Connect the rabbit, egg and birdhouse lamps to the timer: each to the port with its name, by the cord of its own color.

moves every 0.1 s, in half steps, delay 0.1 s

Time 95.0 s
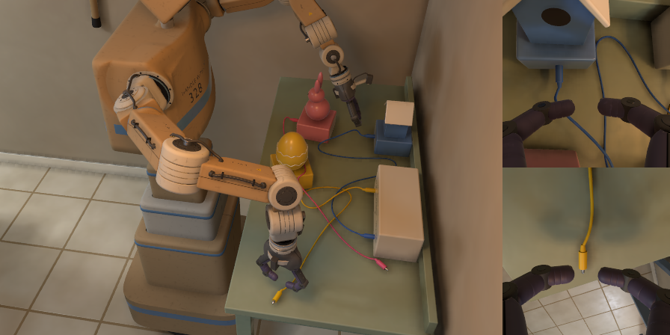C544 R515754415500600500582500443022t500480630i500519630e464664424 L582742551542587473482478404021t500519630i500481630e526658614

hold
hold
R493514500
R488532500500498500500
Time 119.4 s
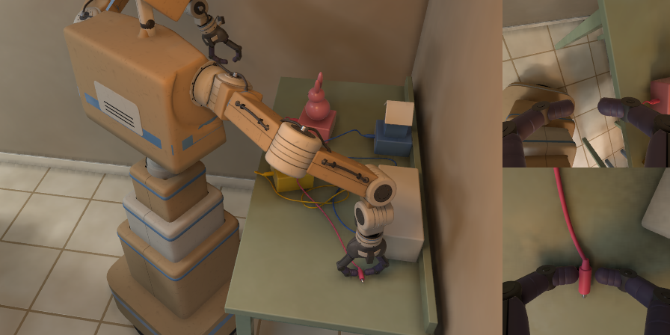C544 R565768429500600500600500505012t500486629i500515630e519668436 L482730623545589503584459465022t500519631i500481630e412649652

hold
Rt500497501i500499501
Rt500505496i500489494
Rt500513491i500478485
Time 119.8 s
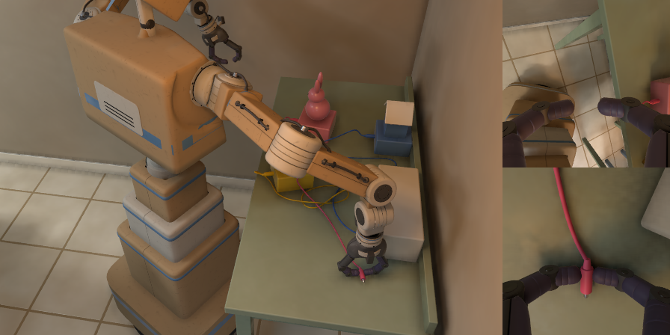C544 R566768429500600500600500505008t500487629i500512629e519668436 L482730622545589503584459465022t500519631i500481630e412649652

Rt500519487i500472478
Ri500474480
Rt500518488i500473480
Rt500518489
hold
R497498501
R499490502
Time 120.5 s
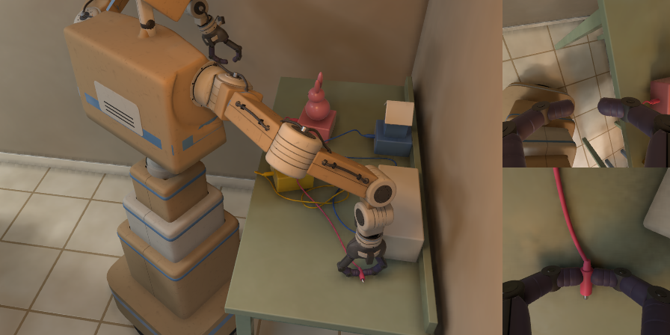C544 R565768429500600500600500505005t500490627i500511628e519668436 L482730622545589503584459465022t500519631i500481630e411649652

R499480502
R496472500
R496466500500498500500
R492450502500492500500
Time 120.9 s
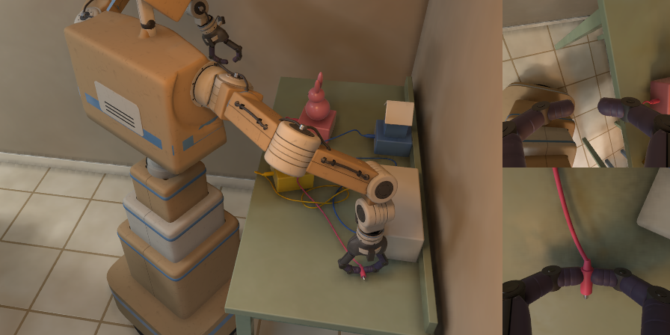C544 R565763429500600500600500506005t500490628i500511628e518665436 L482730622545589503584459465022t500519631i500481630e411649652

R488432504499482497500
R481422512499466497500
R475424525500450496500
R476446546501442494500
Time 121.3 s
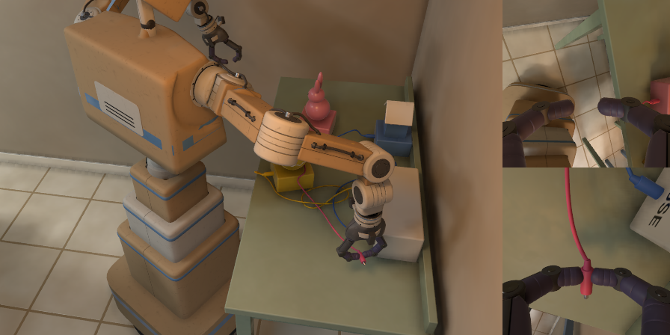C544 R562748432503600500595497530005t500490628i500511628e510656435 L482730622545589503584459465022t500519631i500481630e411649652

R482466567501440494500
R494484586503446495500
R503498596508452495500
R512506602513452494500
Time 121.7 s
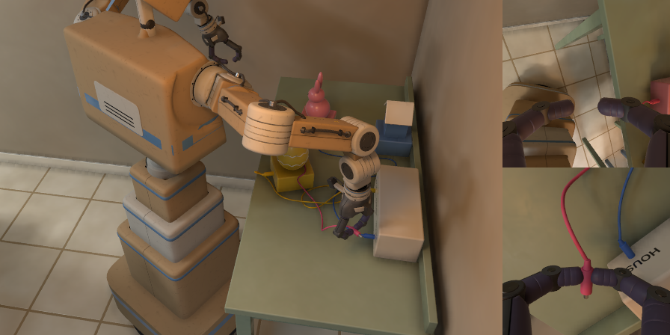C544 R561744450507600504575493566005t500490628i500511628e507653435 L482730623545589503584459465022t500519631i500481630e411649652

R518510596516452493500
R520514585519450493500
R524518574521448492500
R528532560522448490500
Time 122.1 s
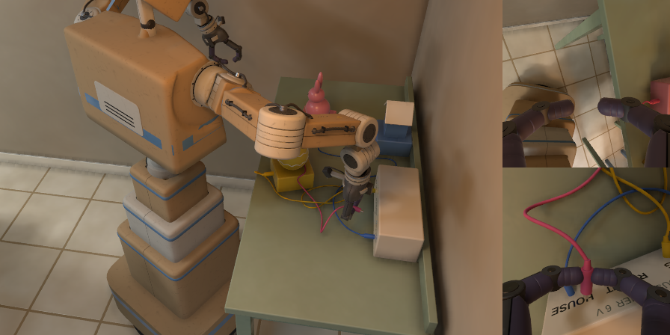C544 R566748469507598520544479587005t500490628i500511628e514657436 L482730622545589503584459465022t500519631i500481630e411648652

R530546547521452489500
R525552528515468491500
R518548509509484494500
R510534499505494496500
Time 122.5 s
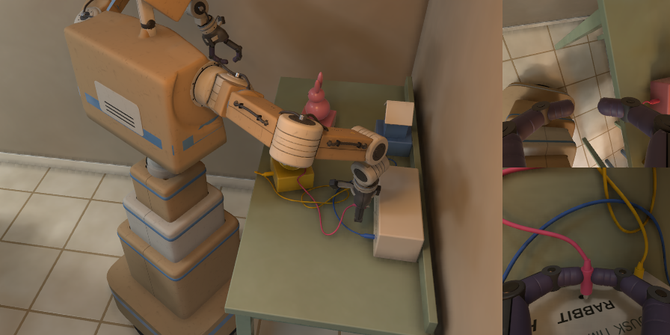C544 R571759476506594533519467592005t500490628i500511628e522664438 L482730622545589503584459465022t500519631i500481630e411648652

R506518499
R501506498500500500500
hold
hold
